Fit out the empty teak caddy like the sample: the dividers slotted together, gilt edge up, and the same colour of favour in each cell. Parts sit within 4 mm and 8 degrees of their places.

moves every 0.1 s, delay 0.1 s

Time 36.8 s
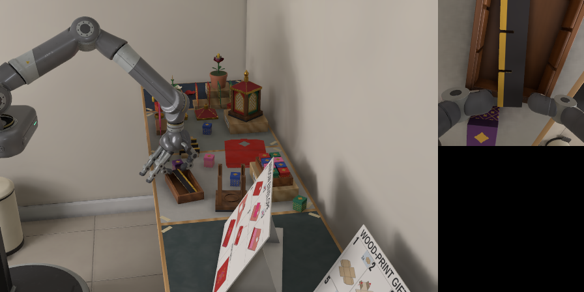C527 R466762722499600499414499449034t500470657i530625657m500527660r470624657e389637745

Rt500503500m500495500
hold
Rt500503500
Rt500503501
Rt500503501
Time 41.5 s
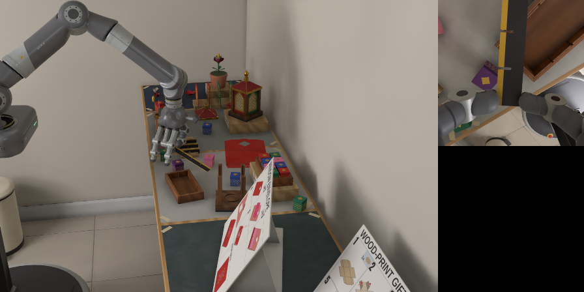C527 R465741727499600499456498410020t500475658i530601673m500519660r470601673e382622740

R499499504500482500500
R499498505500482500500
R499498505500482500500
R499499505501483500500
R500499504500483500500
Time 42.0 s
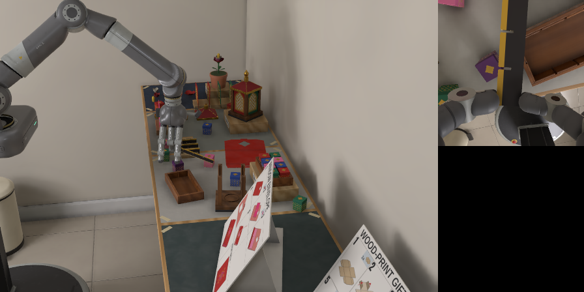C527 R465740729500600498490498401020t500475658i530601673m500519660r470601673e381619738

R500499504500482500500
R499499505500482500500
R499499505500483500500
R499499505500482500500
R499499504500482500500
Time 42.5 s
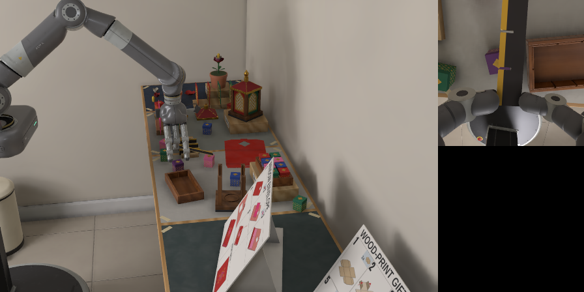C527 R464740732500600498525498403020t500475658i530601673m500519660r470601673e381617735

R499499504500482500500
R499499505501482500500
R499500505500483500500
R499500504500483500500
R500500505500482500500
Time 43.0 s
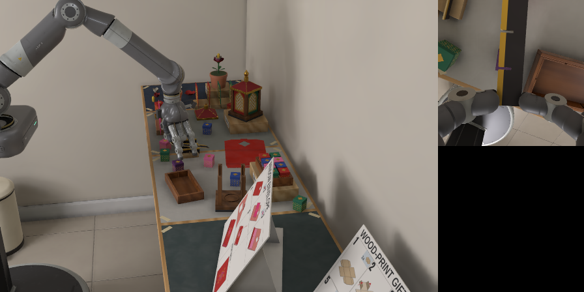C527 R464740735501600499559498420020t500475658i530601673m500519660r470601673e381615731

R500500505500482500500
R499500504500482500500
R499499504500482500500
R499499505500483501500
R499499505500483501500
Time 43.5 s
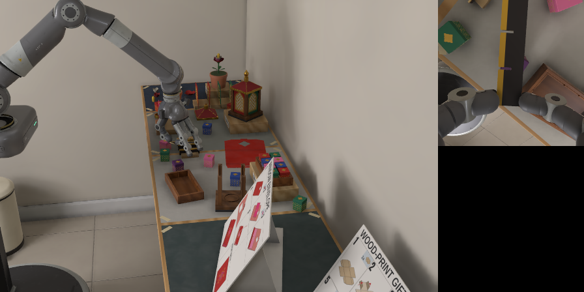C527 R464740737502600499582498443020t500475658i530601673m500519660r470601673e382614729

R499500505501482500500
R500500504501482500500
R499500504500482500500
R499500505500482500500
R499500505500483500500
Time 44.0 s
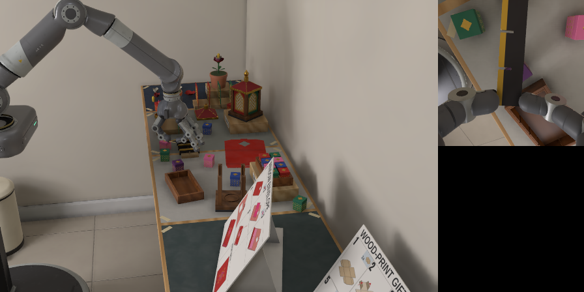C527 R463739740501600500598499478020t500475658i530601673m500519660r470601673e383614726

R500500504500482500500
R500500504500482500500
R499500505500482500500
R499499505500483500500
R499499504500483500500
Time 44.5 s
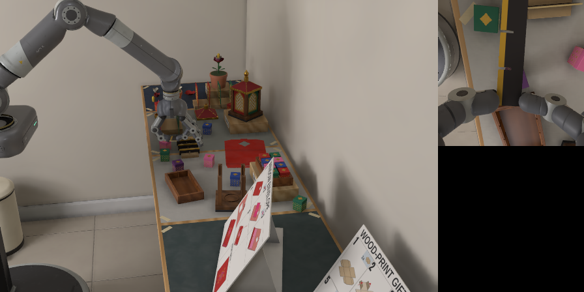C527 R463740743501600500600499510020t500475658i530601673m500519660r470601673e383613724

R499500505500482500500
R499500505500482500500
R499500505500482500500
R500500504500482500500
R500500505500482500500
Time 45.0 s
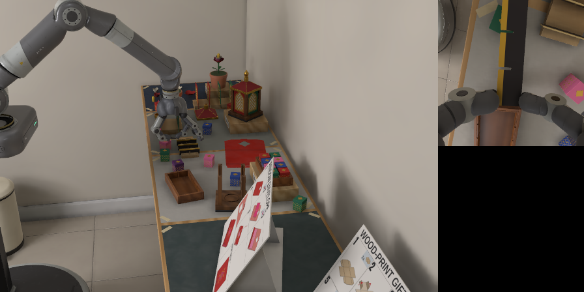C527 R462739745501600500590499544020t500475658i530601673m500519660r470601673e384613722

R499500505500483500500
R498501508501483500500
R498501508500484500500
R499505506500491500500
R500508503500497500500
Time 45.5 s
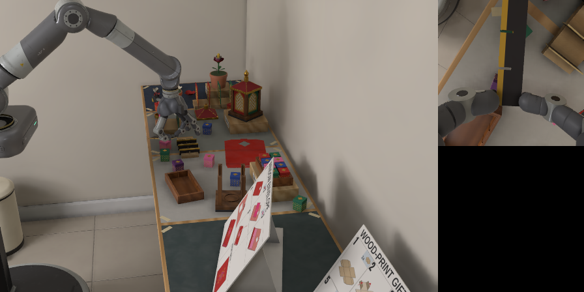C527 R462740749501600501570499571020t500475658i530601673m500519660r470601673e385614720

R500506500
hold
hold
hold
R500504500
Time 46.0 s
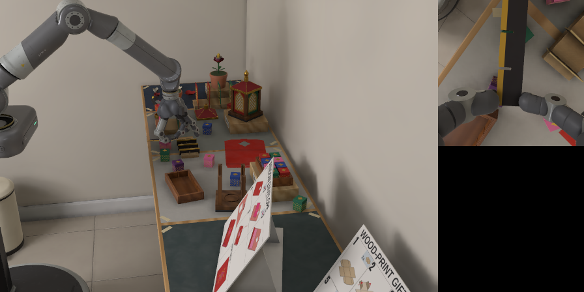C527 R462742750501600501568499573020t500475658i530601673m500519660r470601673e386615720

R500508500
R500512500
R500514500501500500500
R500514500e504507503
R500514499
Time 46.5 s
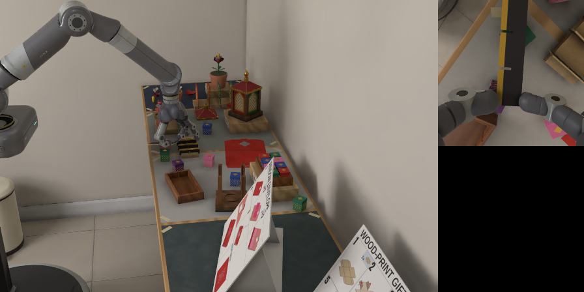C527 R462747750501600501568498573020t500475658i530601673m500519660r470601673e388618721

R500514500500500499500
R500513500
R500511500501500499500
R500510500
R500509499
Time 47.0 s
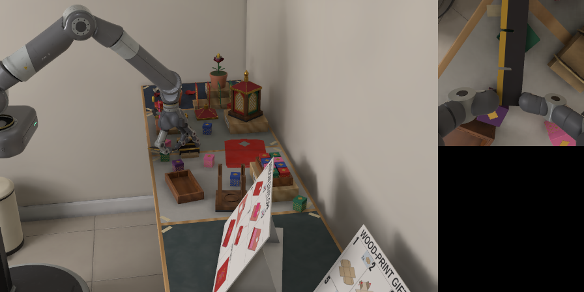C527 R462754750502600502569497573020t500475658i530601673m500519660r470601673e390621722

R500508500
R500506500
R500505500
R500504500
R500503500
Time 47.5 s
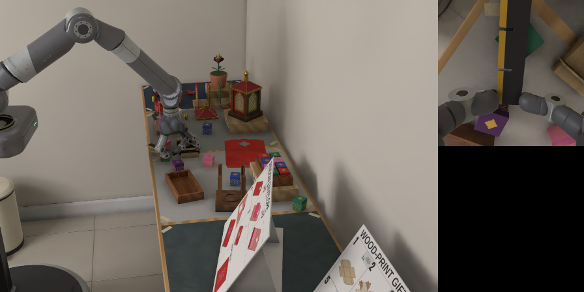C527 R462759750502600502569497573020t500475658i530601673m500519660r470601673e392623722

hold
Rt500502501i500520487m500504502r500520487
Rt500501501
Ri500519487m500504502r500519487
Ri500510492r500510492
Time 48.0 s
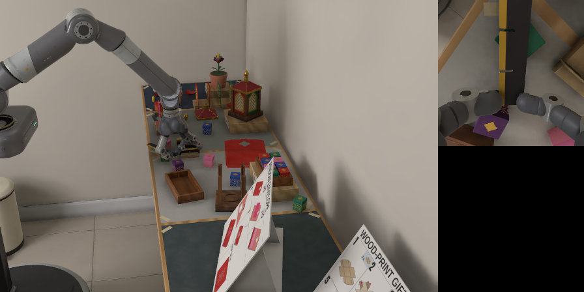C527 R462759750502600502568497573016t500479658i530618663m500518660r470618663e392624722

Rm500501500r500505496
Rt500491500m500509500
Rt500488501i500502498m500512500
hold
Rt500494500
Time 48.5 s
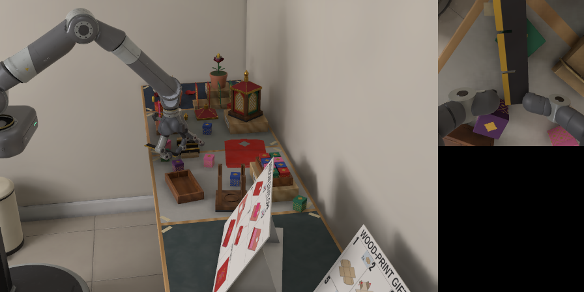C527 R462759750502600502568497573029t500473658i530623659m500525660r470625657e392624722

hold
hold
hold
hold
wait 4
R500498500
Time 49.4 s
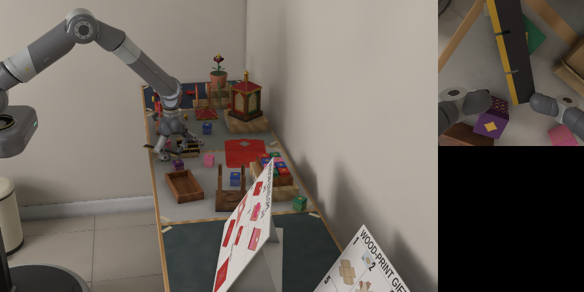C527 R462759750502600502568497573040t500467658i530623659m500530660r470625657e392624722

R500495500
R500491500
R500487500
R500483500
R500479500
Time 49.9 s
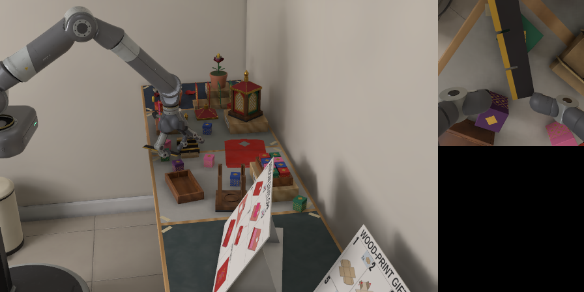C527 R462756750502600502568497573040t500467658i530623659m500530660r470625657e390622722

R500484500
R500493500
hold
hold
hold
